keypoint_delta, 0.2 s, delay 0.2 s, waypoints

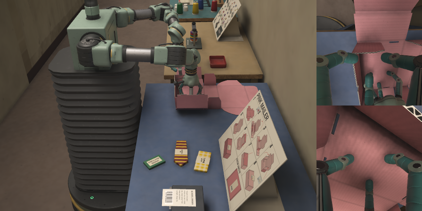R 140 965 1563, 0 100 1, 4 -1 100, 68, tips 0 -42 144, 36 21 144, -36 21 144. L 96 883 1707, 9 100 0, 89 -8 45, 48, tips 0 33 136, 27 -16 134, -28 -16 134. Base. Camera 980, -2 54 84, 100 4 0

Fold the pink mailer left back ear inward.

R500514500500500496500500505t500503500i501506501m496499501 L561501510461505507503495486t500494499i496503498m504503498 B500500500
